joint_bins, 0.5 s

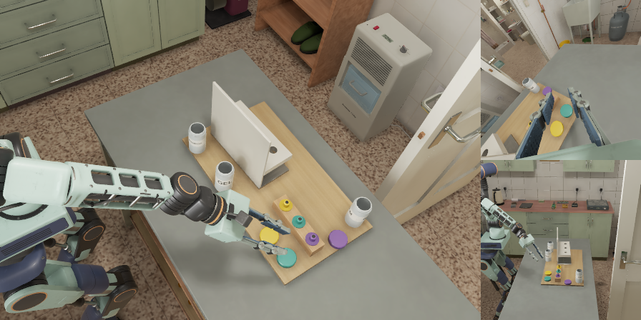R joints 101 37 64 119 48 -22 115, 475 -451 209, 64 -50 -59, -69 -70 -15, 37. Torso joints 339. Base. Camera 110 -702 1142, 36 42 -83, 83 -55 8

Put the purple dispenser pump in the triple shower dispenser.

26 155 81 76 196 71 89 69 128 128 128 128
